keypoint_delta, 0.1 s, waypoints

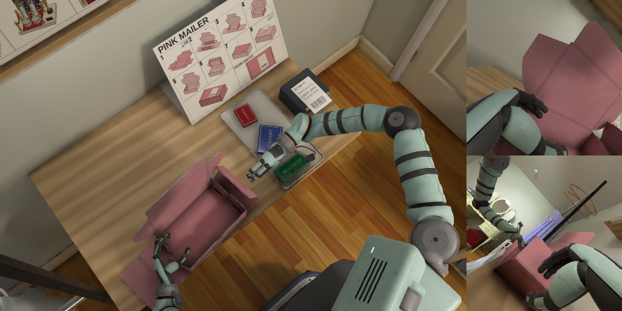R 68 1291 443, -53 73 -43, -56 -69 -46, 32, tips 13 17 105, 18 61 105, 3 62 105. L -160 1288 241, 55 10 83, 83 9 -56, 54, tips 13 -6 105, 18 -73 105, 4 -72 105. Base. Camera 2222, 0 93 37, 100 0 0

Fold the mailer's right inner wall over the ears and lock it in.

R488500496503503501497497498t500501499m500500500 L499511501497492502504499497t499500501i500502500m493501500 B500500500
